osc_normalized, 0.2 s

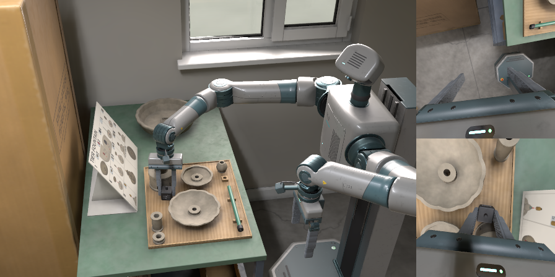R 741 -79 38, 2 14 -99, 99 -15 0, 44. L 346 392 233, 0 0 -100, 0 -100 0, 128. Base. Camera 757 1366 1321, -10 -81 -58, -99 12 0

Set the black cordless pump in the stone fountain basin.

[0.001, 0.008, 0.024, -0.003, 0.003, -0.001, 0.48, 0.000, 0.000, 0.000, 0.000, 0.000, 0.000, -1.00, 0.000, 0.000, 0.000]
